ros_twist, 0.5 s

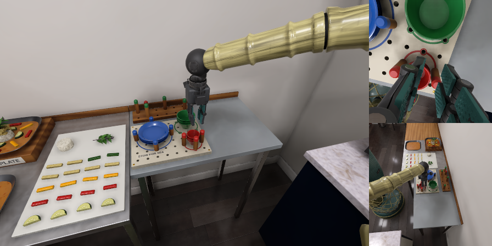R 701 -95 115, 0 -1 -100, 17 -98 1, 27. Base. Head -4 39. Camera 136 -7 550, 78 -5 -63, -7 -100 0

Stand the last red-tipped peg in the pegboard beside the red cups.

twist: {linear: {x: 0.156, y: 0.163, z: 0.041}, angular: {x: 0.00, y: 0.00, z: 0.00}}
gripper: {position: 0.032}
cmd_vel: {linear: {x: 0.000, y: 0.000}, angular: {z: 0.000}}
head: {pan: 0.00, tilt: 0.00}
